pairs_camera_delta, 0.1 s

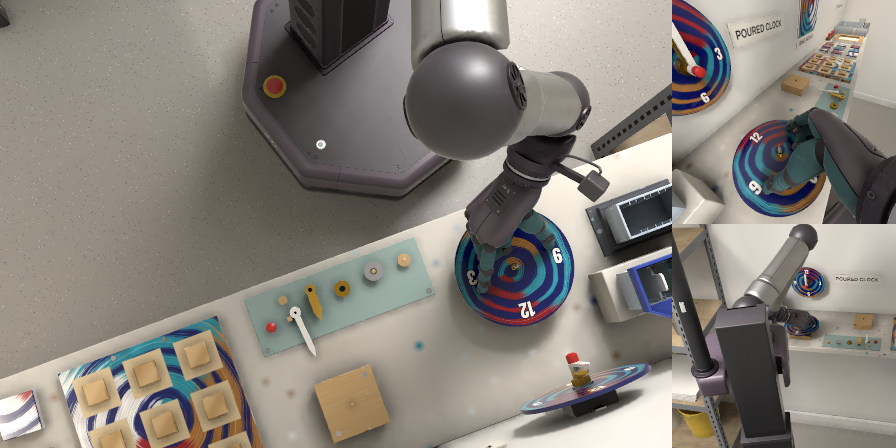R 235 52 1256, 31 59 74, -84 54 -8, 63, tips 15 -7 124, 15 100 126, 6 43 74, -10 40 66, -22 39 59. Base. Camera 1320, 1 -13 -99

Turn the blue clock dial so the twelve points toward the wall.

position x=-1 y=+1 z=+9 rotation rx=+0.0 ry=+0.0 rz=+0.1 grip=-1 thumb thumb_x=+0 thumb_y=+0 thumb_z=+0 index index_x=+0 index_y=+0 index_z=+0 middle middle_x=+0 middle_y=+0 middle_z=+0 ring ring_x=+0 ring_y=+0 ring_z=+0 little little_x=+0 little_y=+0 little_z=+0 | base forward=+0 left=+0 turn_left=+0.0
